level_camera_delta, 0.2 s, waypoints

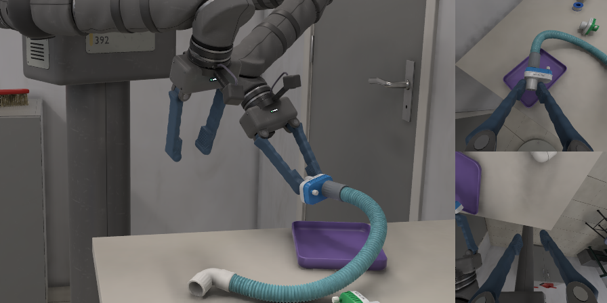R -56 247 1164, -18 91 38, -80 8 -59, 41. L 151 333 1289, 50 74 -44, -78 18 -60, 24. Camera 1240, 1 21 98, 100 -2 0

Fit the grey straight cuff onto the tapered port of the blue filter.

R500500500 L524537495498500499476
